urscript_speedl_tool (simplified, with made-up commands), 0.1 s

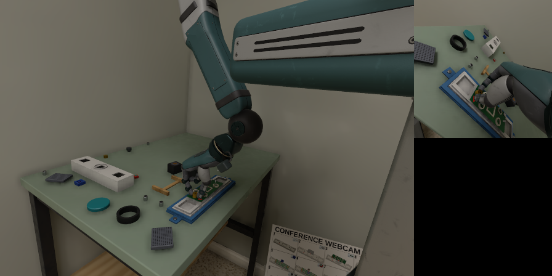R -9 295 510, 3 99 10, -89 -2 46, 2, tips 14 34 124, 16 58 124, 7 43 68. Base. Camera 1133, 2 26 96, 100 -8 0

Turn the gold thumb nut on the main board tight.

speedl(in_tool([-0.005, -0.002, 0.002, -0.23, 1.19, 1.80]), a=5)
rq_move(255)
set_thumb([0.000, 0.000, 0.000])
set_index([0.000, 0.000, 0.000])
set_middle([0.000, 0.002, -0.011])
set_base([0.000, 0.000, 0.00])
